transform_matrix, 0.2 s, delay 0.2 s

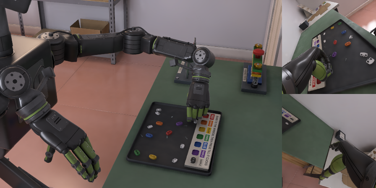R 384 -273 211, 0 0 -100, 100 0 0, 96, tips 15 -12 123, 21 106 124, 4 106 125, -13 107 122, -28 104 102. L 537 268 8, -7 -4 -100, -17 98 -2, 0, tips 18 -40 106, 19 -53 109, 7 -44 69, -10 -41 61, -21 -40 55. Base. Camera 745 -843 789, -28 81 -52, 94 33 0
right matrix: -0.001 1.000 0.004 0.384 1.000 0.001 -0.003 -0.273 -0.003 0.004 -1.000 0.211; gripper: 0.096; thumb: 0.015 -0.012 0.123; index: 0.021 0.106 0.124; middle: 0.004 0.106 0.125; ring: -0.013 0.107 0.122; little: -0.028 0.104 0.102
left matrix: -0.982 -0.171 -0.074 0.537 -0.169 0.985 -0.038 0.268 0.079 -0.025 -0.997 0.008; gripper: 0.000; thumb: 0.018 -0.040 0.106; index: 0.019 -0.053 0.109; middle: 0.007 -0.044 0.069; ring: -0.010 -0.041 0.061; little: -0.021 -0.040 0.055
base: 0.000 0.000 0.000

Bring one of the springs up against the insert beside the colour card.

right matrix: -0.001 1.000 0.005 0.384 1.000 0.001 -0.002 -0.273 -0.002 0.005 -1.000 0.211
left matrix: -0.982 -0.173 -0.074 0.538 -0.171 0.985 -0.038 0.268 0.080 -0.025 -0.997 0.000; thumb: 0.018 -0.043 0.104; index: 0.019 -0.050 0.107; little: -0.021 -0.040 0.056
